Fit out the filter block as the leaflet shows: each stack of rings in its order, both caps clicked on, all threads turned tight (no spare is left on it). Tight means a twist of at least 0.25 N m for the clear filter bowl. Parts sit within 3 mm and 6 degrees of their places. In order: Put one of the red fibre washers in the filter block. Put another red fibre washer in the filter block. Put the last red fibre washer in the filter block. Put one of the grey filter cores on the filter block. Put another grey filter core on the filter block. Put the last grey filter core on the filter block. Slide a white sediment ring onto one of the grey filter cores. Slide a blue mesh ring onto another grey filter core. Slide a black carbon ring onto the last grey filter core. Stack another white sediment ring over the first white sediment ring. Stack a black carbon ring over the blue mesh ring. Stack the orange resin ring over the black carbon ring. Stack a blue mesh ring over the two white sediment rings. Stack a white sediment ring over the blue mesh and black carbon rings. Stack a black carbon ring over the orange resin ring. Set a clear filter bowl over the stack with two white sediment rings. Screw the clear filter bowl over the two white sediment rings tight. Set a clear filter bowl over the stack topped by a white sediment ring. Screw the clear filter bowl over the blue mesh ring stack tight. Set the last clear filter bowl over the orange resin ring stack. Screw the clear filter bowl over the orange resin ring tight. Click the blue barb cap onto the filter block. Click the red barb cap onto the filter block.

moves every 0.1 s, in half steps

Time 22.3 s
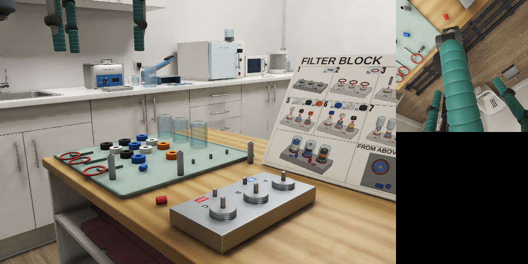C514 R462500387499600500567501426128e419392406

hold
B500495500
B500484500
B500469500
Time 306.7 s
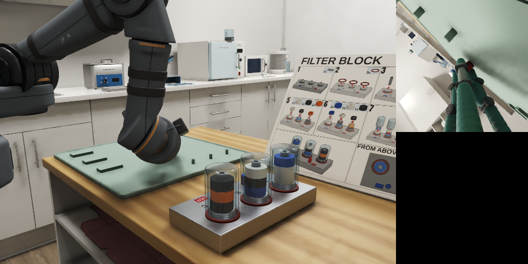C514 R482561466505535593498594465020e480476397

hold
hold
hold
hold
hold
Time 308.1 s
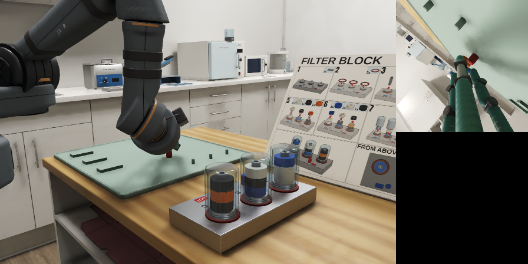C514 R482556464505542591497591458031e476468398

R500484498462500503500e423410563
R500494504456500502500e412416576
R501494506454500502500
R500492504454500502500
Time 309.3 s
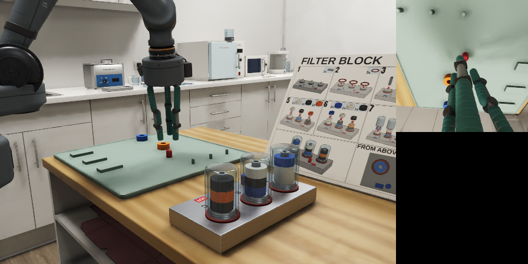C514 R482551467501599512495512401031e440442434

R498516498466502503500
R500514498480502500500
hold
hold
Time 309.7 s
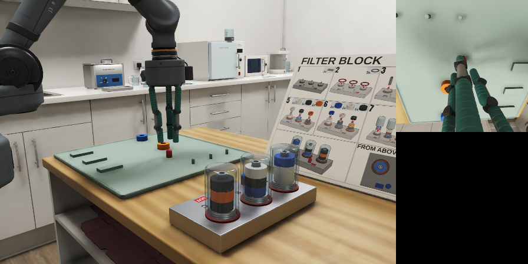C514 R482553466501600500494500400031e441445441

hold
R499510494
R497520492
R497524494
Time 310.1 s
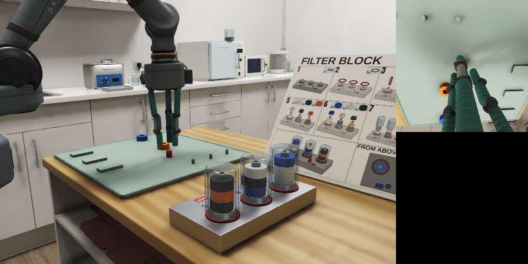C514 R482556465500600500494500400031e442446441

R500524498
R500524500
R500522500
R500522500500498500500
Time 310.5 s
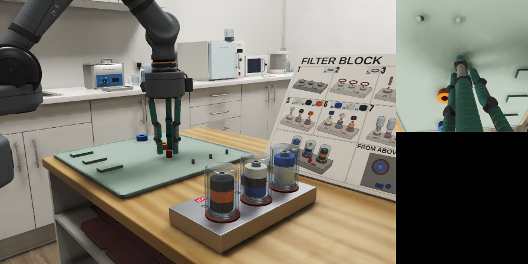C514 R482561465500600500494500400031e444447443

R500520500500496500500
R500514500
hold
hold
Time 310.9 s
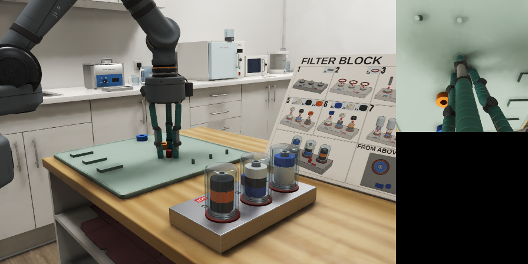C514 R482564465500600500496500400031e446449444

R498498500500500500486
hold
R500500500
hold
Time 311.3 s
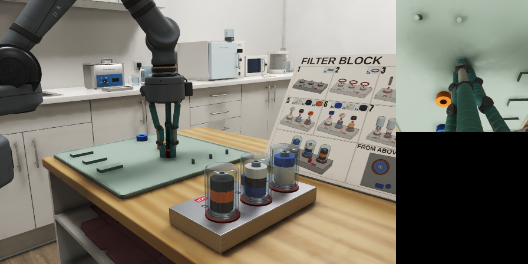C514 R482564465500600500496500400017e445449444

R500500500500500500492
R500500500500502500500
R500500500500504500500
hold
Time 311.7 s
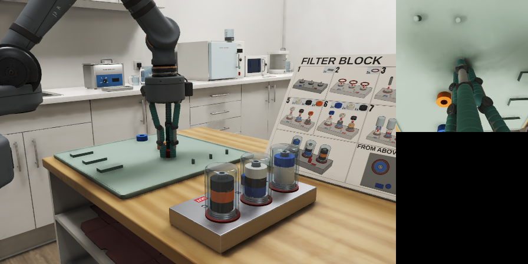C514 R482564465500600500494500400015e445449444

hold
R503476490500498500504
R510454475500496500500
R519456444500494500500
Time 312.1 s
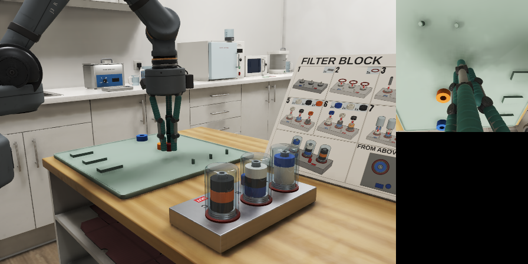C514 R483557461501600500496500400015e444446441

R529470417500492502500
R536480405500492502500
R536486401498492502500
R536486401498490500500
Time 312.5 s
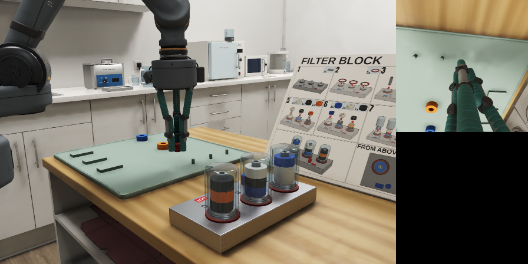C514 R490553441500600501503501400015e446442429

R536486403498490500500
R536486401498492500500
R536486401498492500500
R536486401498492500500
